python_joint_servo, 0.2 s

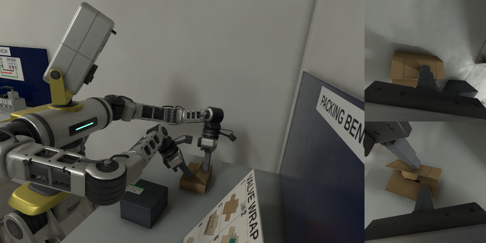R joints 83 -6 -90 92 -131 77 71, 423 183 920, 51 31 -80, 52 -85 0, 0. L joints 67 49 -54 94 -92 98 43, 478 229 939, 2 -28 -96, 5 -96 28, 0. Torso joints 368. Base. Camera 637 -495 1382, -33 88 -33, 93 37 5
right.servo_j([1.449, -0.112, -1.575, 1.609, -2.290, 1.347, 1.237])
right.gripper.move(0.000)
left.servo_j([1.170, 0.861, -0.941, 1.633, -1.608, 1.707, 0.749])
left.gripper.move(0.000)
torso.move(0.368)
base.move(0.000, 0.000, 0.000)

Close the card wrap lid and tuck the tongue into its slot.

right.servo_j([1.441, -0.115, -1.582, 1.598, -2.285, 1.344, 1.233])
left.servo_j([1.162, 0.863, -0.944, 1.634, -1.608, 1.702, 0.746])
